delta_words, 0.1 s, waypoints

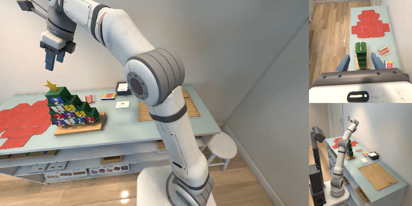R -398 170 409, -61 79 -9, -15 0 99, 66. Base. Camera 584, 0 69 72, 100 0 0

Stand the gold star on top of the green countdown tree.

done
